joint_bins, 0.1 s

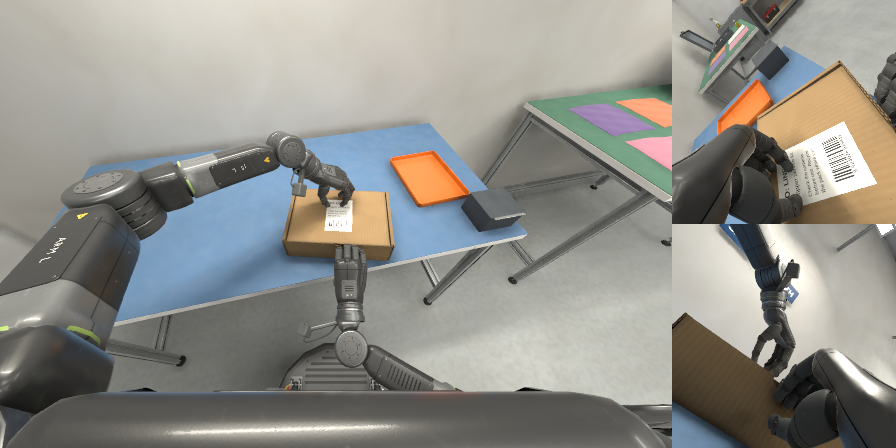R joints -2 16 -60 107 85 62 -87, 375 -16 858, 88 0 -47, 47 0 88, 13, tips 15 30 125, 21 58 124, 4 58 124, -13 62 121, -27 66 109. L joints 79 25 -87 79 -84 50 145, 524 3 901, 7 -2 -100, -16 99 -3, 34, tips 16 -25 125, 21 -66 125, -4 -82 128, -13 -66 121, -27 -69 110. Torso joints 309. Base. Head 0 52. Camera 81 1 1391, 60 0 -80, 0 -100 0

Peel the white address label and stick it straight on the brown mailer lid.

128 128 128 128 128 128 128 76 128 128 128 128 129 128 128 129 128 128 128 128 128 128 128 128 128 129 127 129 129 126 49 128 127 128 128 128 128 128 132 128 128 128 128 128 128 128 128 128 128 128 128 128
